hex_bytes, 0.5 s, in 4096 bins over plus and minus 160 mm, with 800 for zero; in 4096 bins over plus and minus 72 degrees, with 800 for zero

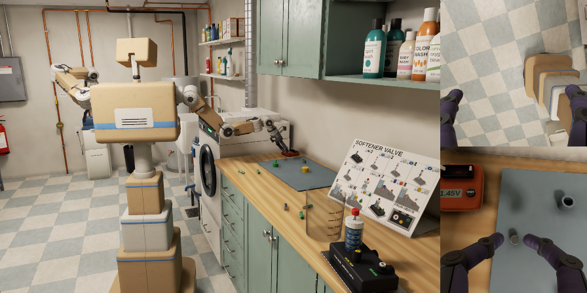R 393 572 1997, 51 84 18, 34 0 -94, 24, tips 0 -20 146, 0 20 146. L -819 367 2117, 0 100 0, 100 0 2, 126, tips 0 75 146, 0 -74 147. Base. Camera 642, -1 26 97, 100 2 0

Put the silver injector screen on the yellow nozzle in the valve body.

71081C98D80080A7F0D05800800800800800800800800800800800800000800800800800800800800800800
